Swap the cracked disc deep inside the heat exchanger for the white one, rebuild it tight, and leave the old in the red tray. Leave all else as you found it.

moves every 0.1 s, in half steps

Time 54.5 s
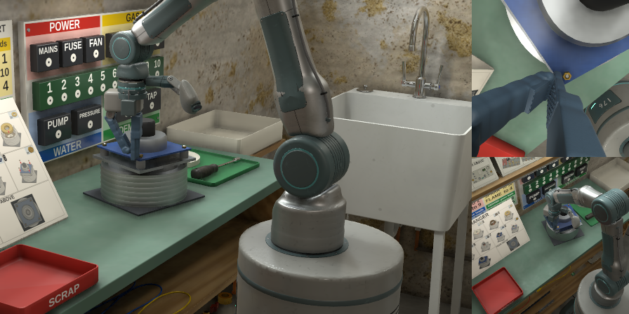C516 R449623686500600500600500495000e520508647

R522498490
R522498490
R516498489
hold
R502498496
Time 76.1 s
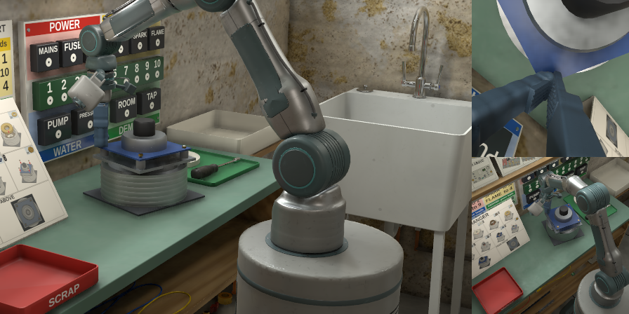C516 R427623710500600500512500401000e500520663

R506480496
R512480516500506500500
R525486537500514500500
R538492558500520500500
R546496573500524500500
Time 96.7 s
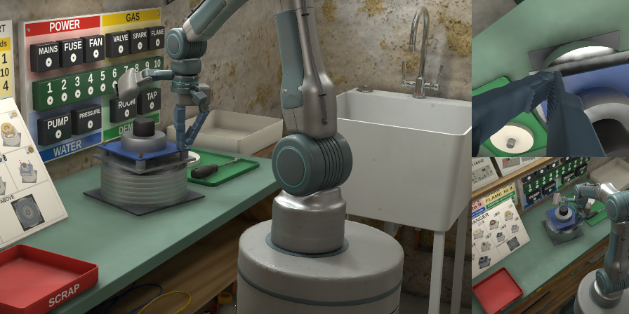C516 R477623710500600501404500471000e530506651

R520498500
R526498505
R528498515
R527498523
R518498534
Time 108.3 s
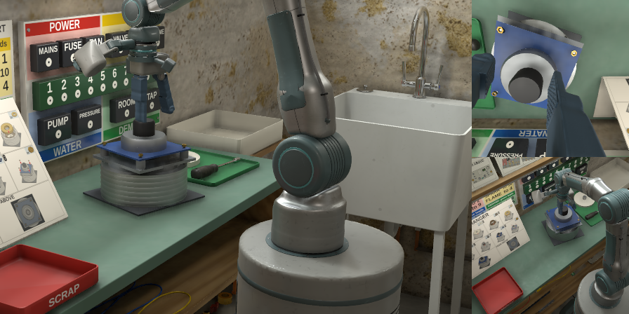C516 R453604702500600500432500427070e524507649

R475522522
R468532527
R479534523
R492532514
R505524504
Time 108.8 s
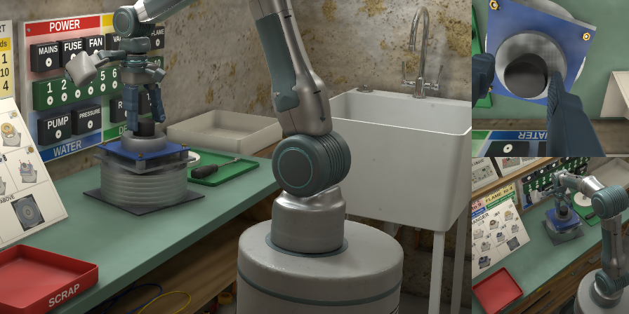C516 R447611708500600500432500427070e517510655

R505516502
R505506502
hold
hold
R501498498500502500460
R501498498500500500460
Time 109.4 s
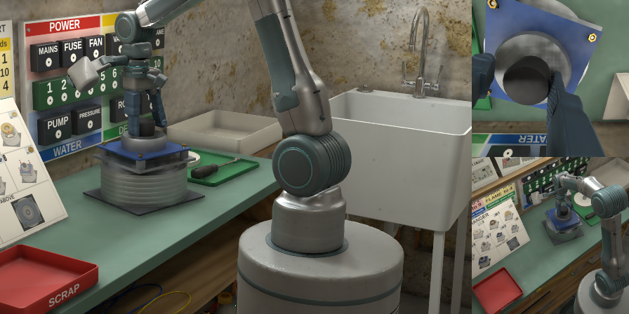C516 R448614709500600500432500427070e516511656

R501498498500500500460
R501498498500500500460
R501498498500500500490
R501498498500500500490
R501498498500500500490
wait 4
R503496499
R504496500
R504494500
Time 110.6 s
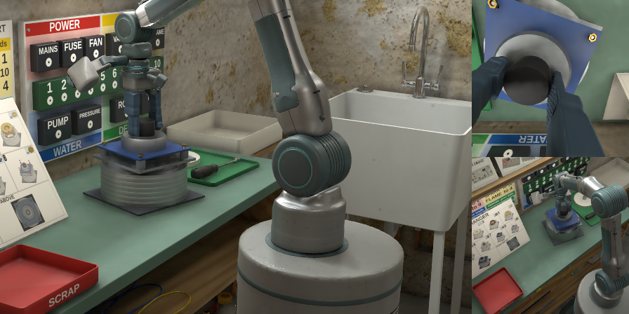C516 R448614709500600500432500427054e516511656

R505492498
R503490497
R503486499
R501484498
R501484498
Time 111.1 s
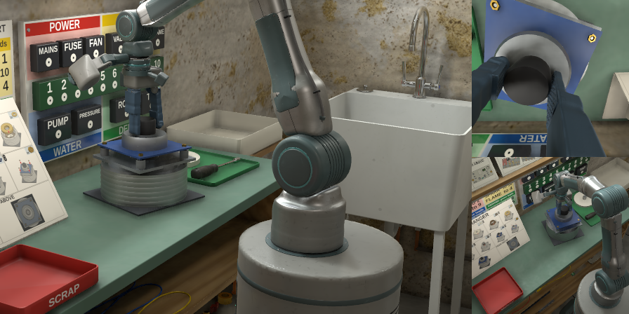C516 R448613709500600499432499427054e517510655

R501486498
R503488499
R503484499
R501486498503500499500
R501488498
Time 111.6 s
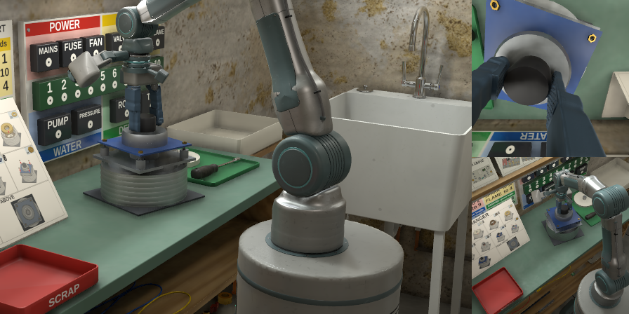C516 R448612709500600500432500427054e517510655

hold
hold
R501484498
R504474495
R514466484
R525464467
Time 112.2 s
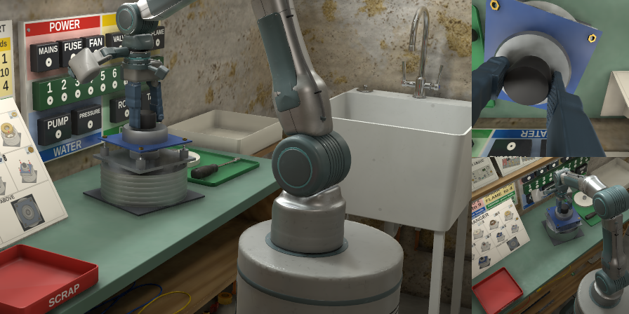C516 R449609708500600500432500427054e519509654

R541474448
R552488433
R559498426
R560498424
R559496426
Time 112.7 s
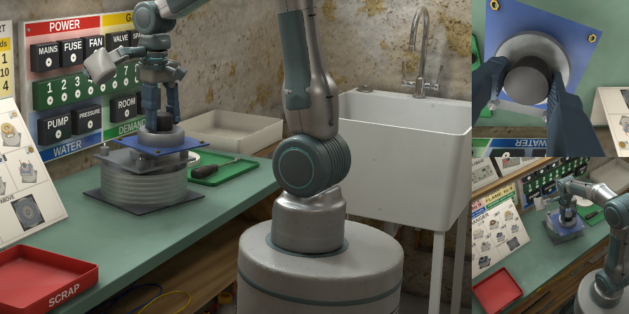C516 R461607692499600500432500427054e533504642

R557498425
R556498424
R556500422
R553502421
R549508419
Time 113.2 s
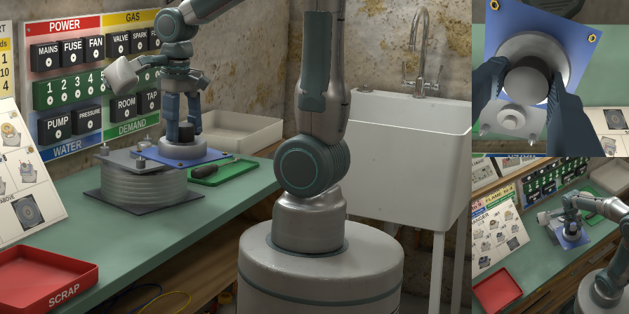C516 R475609673500600500432500427054e549503630

R543514418
R536520418
R528524416
R520526415
R508528414
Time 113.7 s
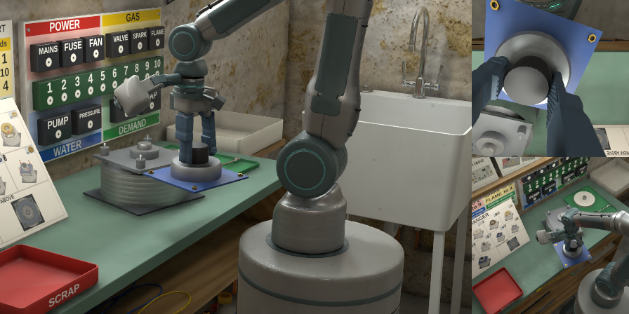C516 R483615652500600501432500427054e562504627

R489530416
R468532424
R451532432
R435530445
R424526455
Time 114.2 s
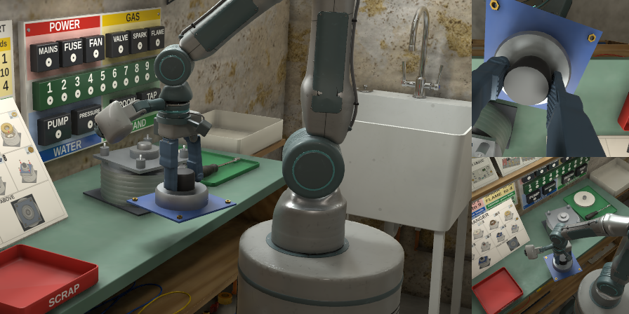C516 R475625635500600501432501427054e550503631

R417524465
R414524473
R413522479
R411520483
R409518484
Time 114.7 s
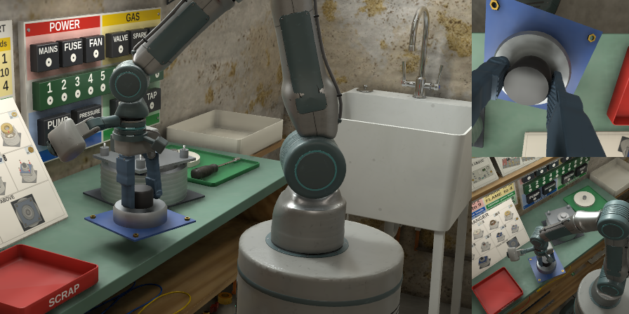C516 R454632628501600500432501427054e525505630

R412520485
R428528490
R448536494
R472536499
R489530500
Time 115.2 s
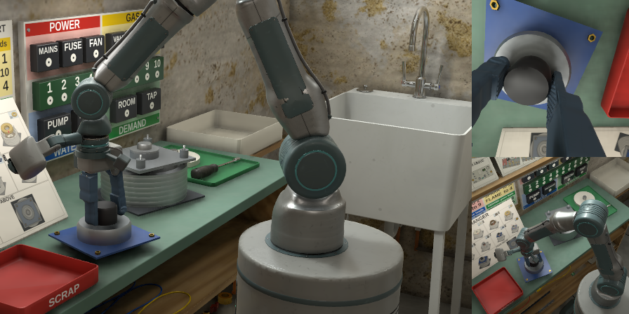C516 R437641625500600500432500427054e507511629

R501520503
R504512502
R504504502
R502502501
hold
